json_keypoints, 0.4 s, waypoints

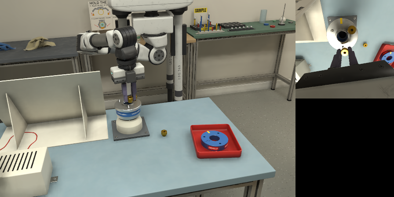R 686 -149 161, -1 0 -100, -26 97 1, 21. Base. Camera 1557 -156 588, -89 7 -45, 10 99 -4
{"arm": {"points": [687.8, -149.2, 280.8, 691.7, -168.4, 160.7, 681.1, -129.2, 160.9]}, "base": [0.0, 0.0, 0.000]}

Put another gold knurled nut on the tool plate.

{"arm": {"points": [688.9, -155.3, 276.0, 692.8, -169.1, 156.0, 683.0, -141.5, 156.0]}}
